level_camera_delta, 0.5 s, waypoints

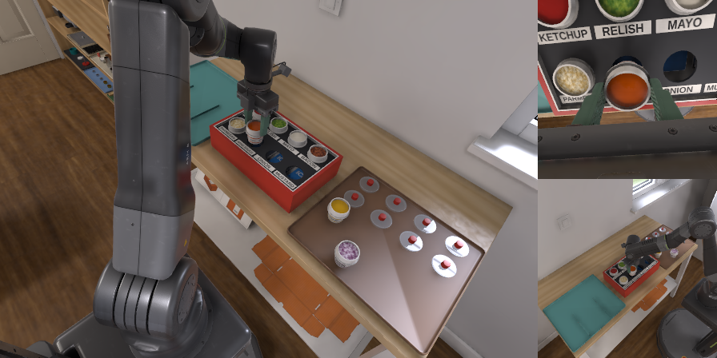R 3 548 648, 0 100 0, 69 0 -72, 52. Base. Camera 689, 5 77 64, 100 -7 0

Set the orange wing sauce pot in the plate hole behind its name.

R500543499501500500515 B500500500
